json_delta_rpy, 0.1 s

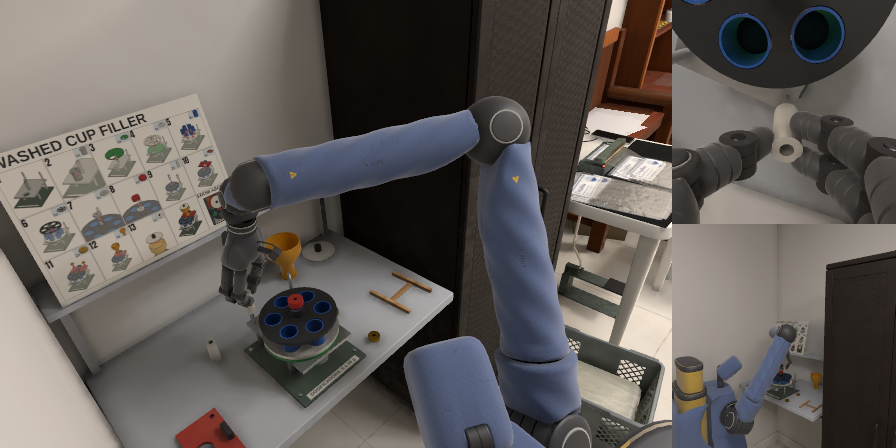R 639 55 182, 16 8 -98, -50 87 0, 11, tips 0 -18 177, 15 14 178, -15 16 178. Base. Camera -143 290 838, 71 -45 -54, -58 -81 -10

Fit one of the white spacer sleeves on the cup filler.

{"arm": {"position": {"x": 0.0, "y": 0.0, "z": -2.0}, "grip": 0.00}}
